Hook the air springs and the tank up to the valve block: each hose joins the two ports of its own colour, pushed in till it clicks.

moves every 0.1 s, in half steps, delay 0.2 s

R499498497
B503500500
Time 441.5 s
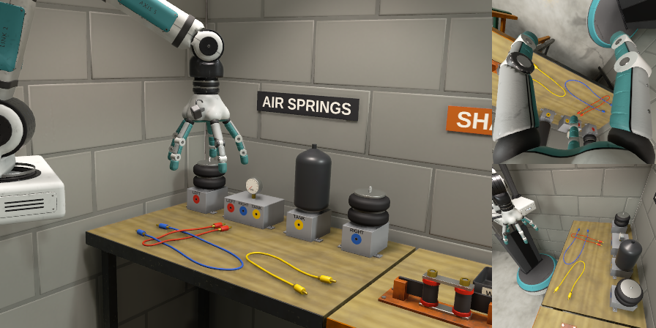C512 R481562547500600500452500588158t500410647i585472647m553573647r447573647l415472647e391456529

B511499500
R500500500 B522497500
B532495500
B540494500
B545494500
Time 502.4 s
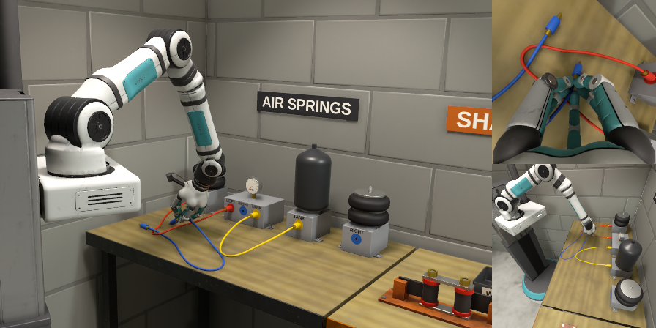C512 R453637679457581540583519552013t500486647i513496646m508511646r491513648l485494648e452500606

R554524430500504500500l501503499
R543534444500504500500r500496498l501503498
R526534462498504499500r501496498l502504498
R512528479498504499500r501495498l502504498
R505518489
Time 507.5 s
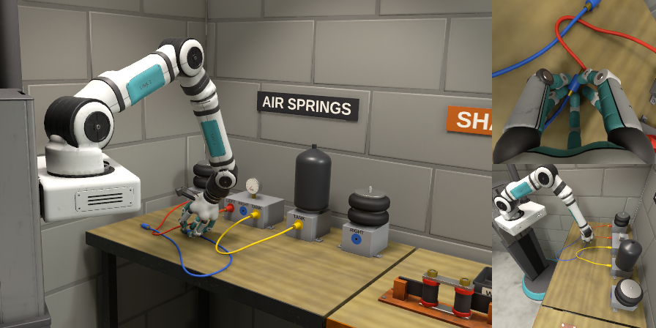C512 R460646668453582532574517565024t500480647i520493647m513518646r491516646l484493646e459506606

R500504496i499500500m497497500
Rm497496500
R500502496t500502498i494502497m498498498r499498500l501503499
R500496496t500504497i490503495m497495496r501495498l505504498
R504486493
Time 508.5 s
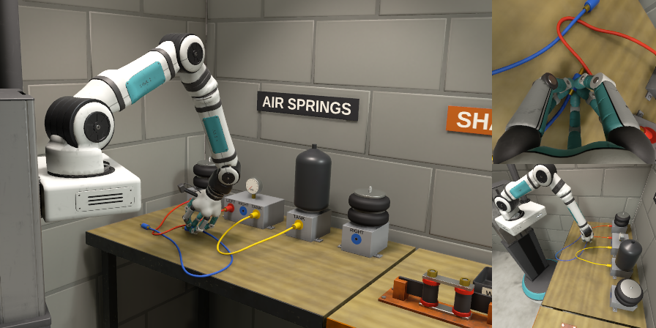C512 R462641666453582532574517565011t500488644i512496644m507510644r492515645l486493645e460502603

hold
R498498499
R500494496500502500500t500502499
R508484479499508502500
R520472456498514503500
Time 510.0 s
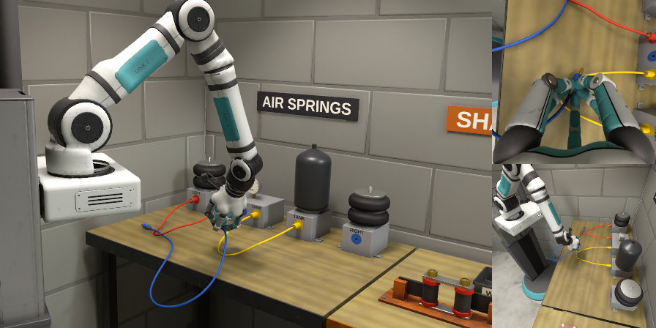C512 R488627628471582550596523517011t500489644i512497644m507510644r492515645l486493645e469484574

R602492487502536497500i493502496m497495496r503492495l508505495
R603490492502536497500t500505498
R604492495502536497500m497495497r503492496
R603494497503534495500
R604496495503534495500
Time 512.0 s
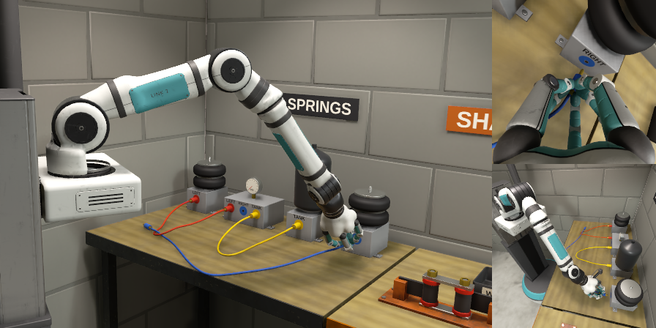C512 R580636622539576552561521424010t500490645i511497644m506510644r492515645l487493645e491512567

R498498499
hold
hold
R502496501505492496500
R504494505510484492500
R505496503
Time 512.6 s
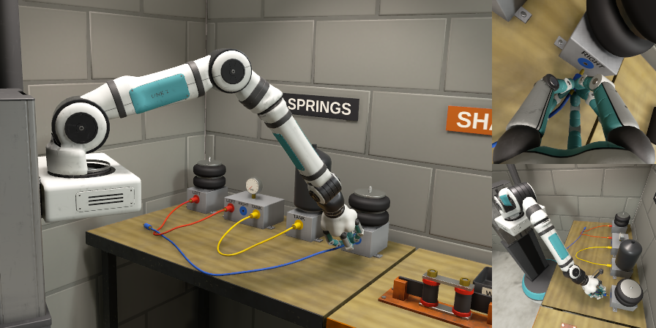C512 R581635623539576552562520424010t500490645i511497644m506510644r492515645l487493645e491513567

R505496503504496498500
R503498507
R503498507500500500500
R503498507
R504498505
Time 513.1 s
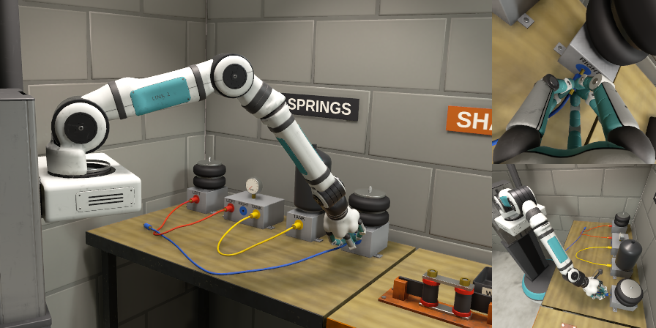C512 R582635625537572558568522430010t500490645i511497644m506510644r492515645l487493645e492515566

R504498505t500503498i496501498m498496498r502494497
R504498505t500504498i494501497m498495497r503493496l507505496
Rm497495497r504492496l508506495
R502496504t500505497i493502496m497494496r504491495l509506494
hold
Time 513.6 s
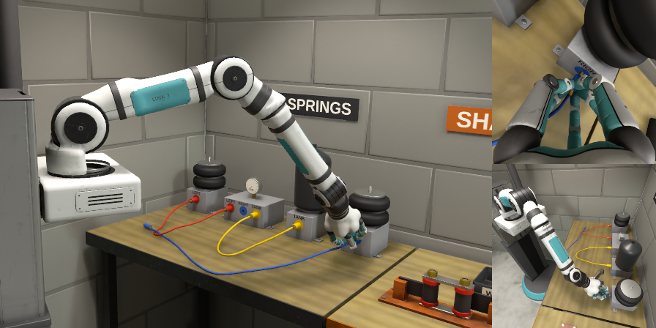C512 R583635626537573558567522429009t500490645i510497644m506509644r492514645l487493645e492517567

hold
Rl508506495
hold
R502496504
R506496506
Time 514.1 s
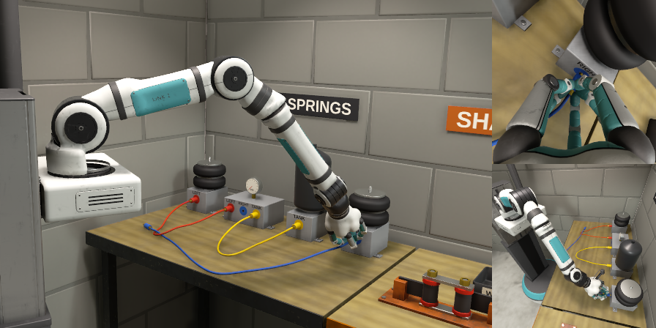C512 R584635627537573558568521429009t500490644i510498644m506510644r492514645l487493645e492517567

R510494511
R512492514
R515492518
R517492522
R514492520
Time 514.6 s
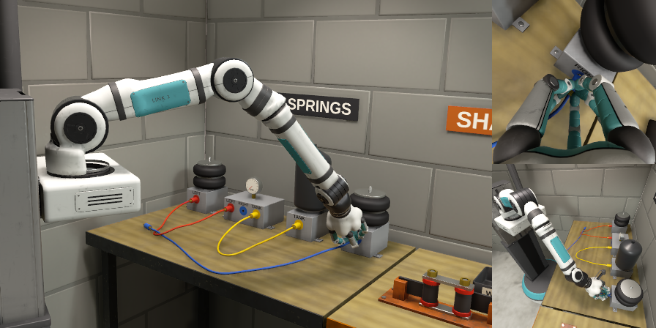C512 R585635627537573557567521429008t500491644i510498643m505509643r491514645l485493646e492518568

hold
hold
R503494507
R499496502
R495498497
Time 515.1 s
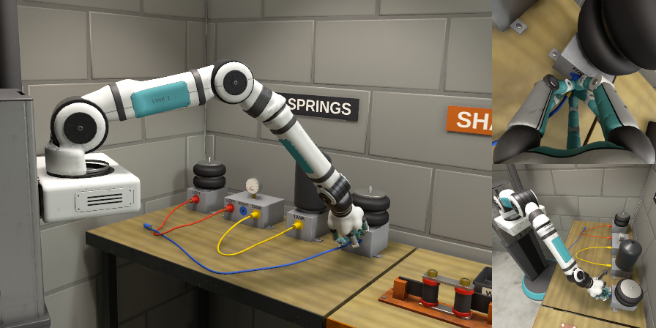C512 R586635629537573557567521429008t500491644i510498643m503508642r489514645l483493646e493519568

R491500492
R491498492t500502499i496500498m500497499r504493497l508505496
R491498495t500501500i498500499m501499500r501495498l503505498
Rl503504498
hold
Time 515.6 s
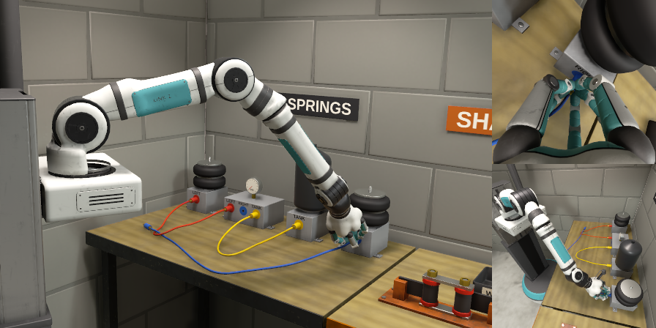C512 R585635628537572558568521430007t500491644i511498644m505509643r493514645l489493645e492517568

Ri496500498m500498499r501495498
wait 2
R498498496t500499500i498499500m501499501r499496499l501503499
R498496499t500496501i502498501m503502502r498498500l498502501
Rt500490502i507497502m506507503r495502501l493500502
R498494496t500494502i504498502m504504503r497499502l496502502
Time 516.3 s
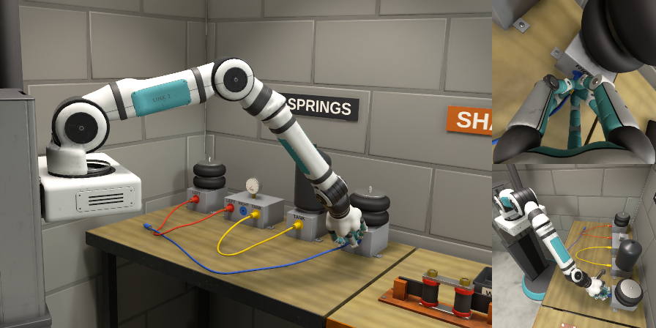C512 R584635628537572558568521430009t500489645i511497645m505509644r493514645l488493645e492517568

R496494495t500493501i506498501m504505502r495501501l493501501
R497492493t500498500i503499501m502502501
R495490492t500495500i505498500m503504500r495503500l492500500
R494484491t500499500i501500500m501501500r498501500l498500500
R492474486t500496500i504499500m503503500r498503500l498499500
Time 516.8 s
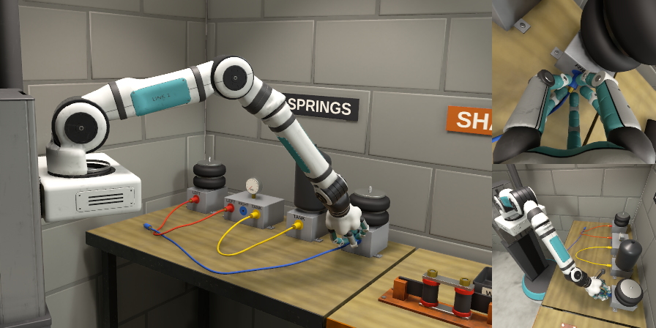C512 R584634627537572558568521429023t500480647i518494647m511515647r488516647l481494647e492516567

R483468485500498500500t500494500i506498500m504505500r498505500l496498500
R450468502497490501500l496498500
R414472523496480502500t500499500i501499500m501501500r500501500l500499500
R398478534496476502500t500499500i502499500m501502500r499502500l498499500
R396486537496476502500t500499500i502499500m501502500
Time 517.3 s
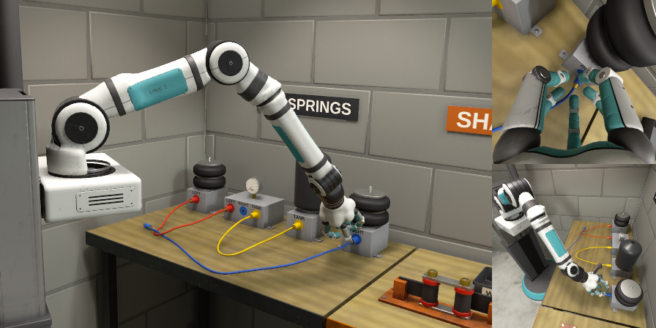C512 R576627626534573559571521433036t500473647i524492646m515521647r485521647l475492647e489508566

R397492538496476502500
R397496538496474502500
R397498535496474502500t500499500i501500500m501501500r499501500
R397498535496476502500
R397498535499476502500l499500500
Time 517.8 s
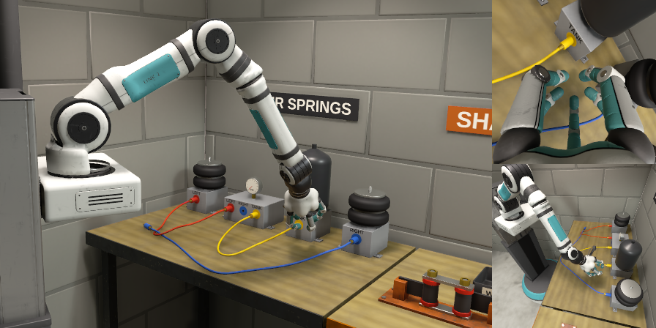C512 R547625637519576562584520450039t500473647i526491646m516522647r484522647l474492647e481496571

R397500535499476502500t500499500i501500500l499499500
R398500534496476502500
R398500534496476502500
R398500534499476502500
R396500533499476502500t500499500i501500500m501501500r499501500l499500500
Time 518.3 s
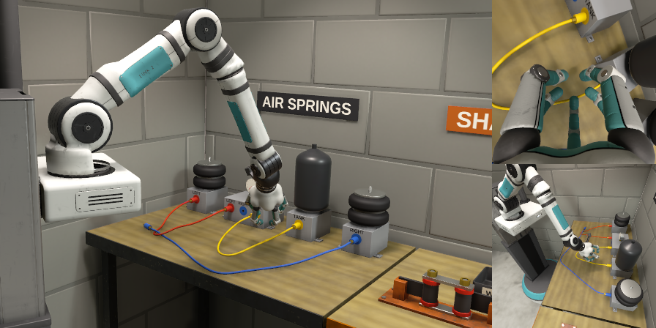C512 R519625647504578562593519469041t500471647i527491646m517523647r483523647l473491647e472490578

R397500531499476502500
R397500531498476499500
R397500531498476499500
R397500531499478502500t500499500i501499500m500501500l499500500
R395500530499478502500
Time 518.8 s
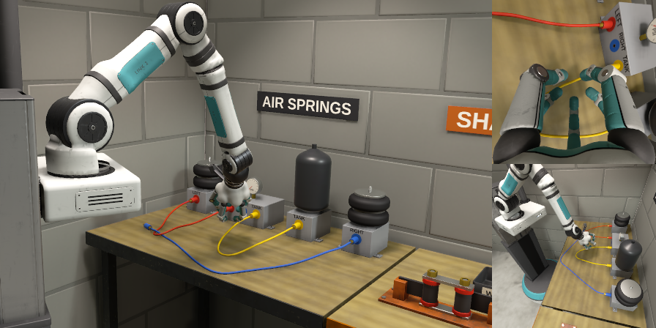C512 R490626657490580560598519491043t500470647i528491646m517524647r483524647l472491647e462486586

R395502530500476500500
R396502528500476500500
R395504527500478500500i501500500m501501500r499501500l499500500
R395506527500478500500
R396510526500478500500
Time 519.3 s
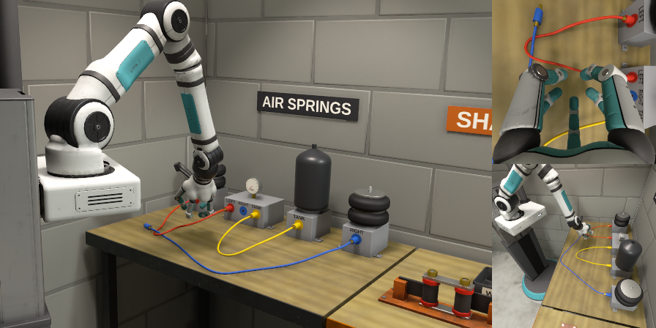C512 R460627666478580555597519512044t500470647i529490647m517525647r483524647l471491647e451484594

R398516525500478500500
R400520526500478500500t500499500i501500500
R412520521500480500500l499500500
R427520516500484500500
R449516511500488500500
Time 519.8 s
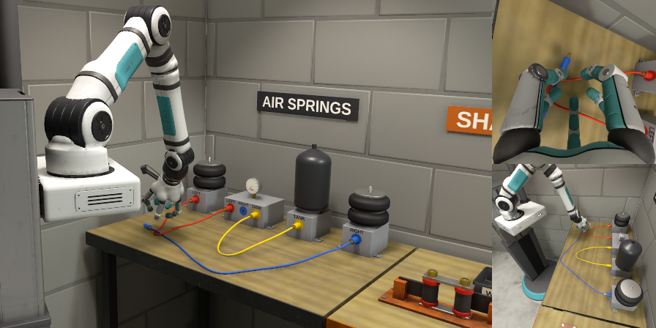C512 R432631674467581549593518532046t500469647i530490647m518525647r482525647l471491647e439487603

R468510506
R483504501502496501500
hold
hold
R499498497
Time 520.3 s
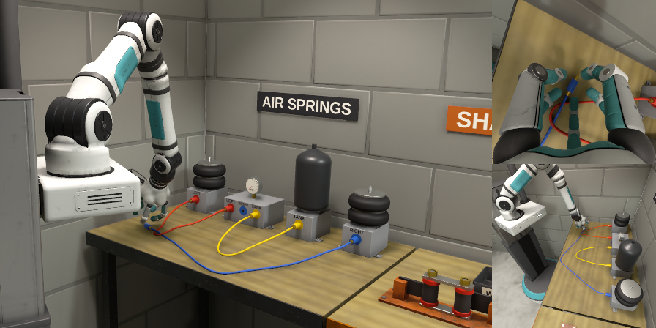C512 R421635676464581546590518539047t500469647i530490647m518525647r482525647l470491647e433490608

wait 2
R507518504498490499500t500504500i497501500m498497500r503497500l504501500
R514538511499482497500t500506500i495501500m497496500r503495500l505501500
R513540510m497496500l505501500
R503530502500496500500t500505500i495502500m497495500r503496500l505501500
R500522496t500504500i495502500m497496500r503497500l505502500
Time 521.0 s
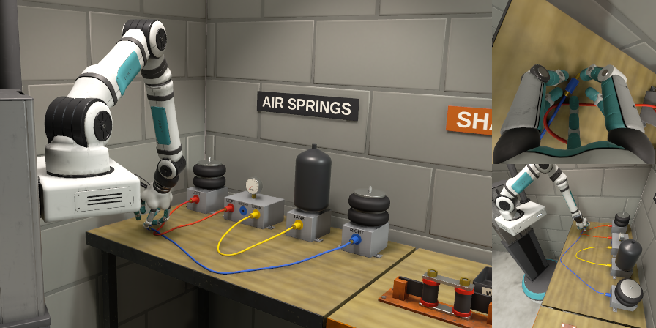C512 R423640678461581543587518546039t500473647i527491647m516523647r484522647l473491647e435495611

R501516494t500505500i495502500m497495500r503496500l505502500
R501510494t500504500i495502500m497496500r502496500l505502500
R500508496t500503499i497501499m498497499r501497499l503501499
R500508496t500506497i492502496m495493496r503492496l507503496
R499508495t500507497i491503496m494492495r503491496l507504496
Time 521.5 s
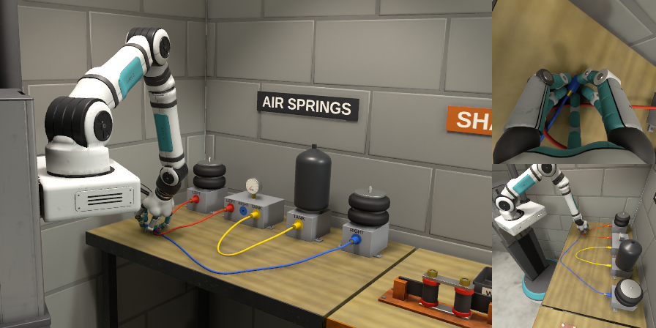C512 R424645678461581543587517547025t500479647i521493647m512517647r490518647l481493646e437500614

R499508495t500507497i490503495m494491495r503490496l509504496
Ri494502497m497496497r501493497l506504497
R497504493t500500501i496501498m499500500r499495499l503503499
Rt500499501
R497502493
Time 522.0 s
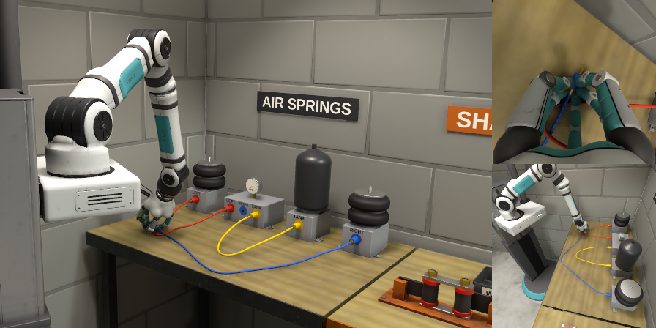C512 R425646677461581543587517547011t500487644i516495644m508509642r494514644l486493644e437501614

R497496493t500501499i496501499m499499500r499494498l504503498
R498484496
R498468496t500502499i496502499m498498499r500493497l505504497
R499454497t500502499i496502498m497498498r501493497l506504497
R499450497t500501500i498501499m498499499r500494498l504504498
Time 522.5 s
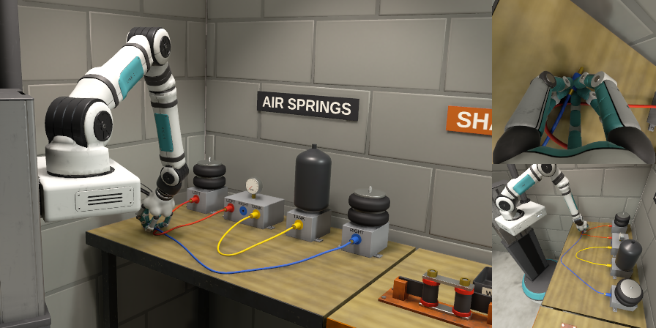C512 R424644677460581542587518547011t500487644i513495643m508509643r494514645l486493645e437499613

R499466497
hold
hold
hold
R522484495496512500500
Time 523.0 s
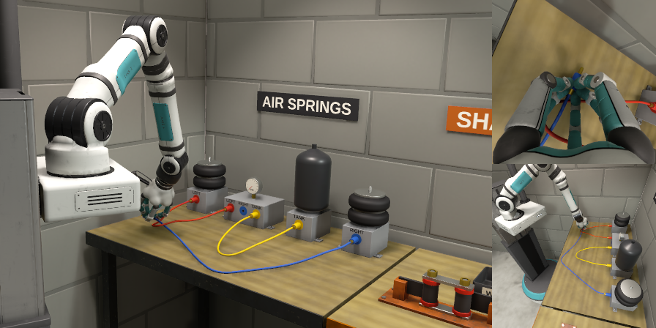C512 R424636677460581543587518547010t500487644i512496643m507509643r494514645l486493645e436493609

R546470490490524497500
R567462487487534494500
R579460485485542493500
R584466481484544492500
R584476481486544492500t500501499i498501499m498498499r501493497l506505497
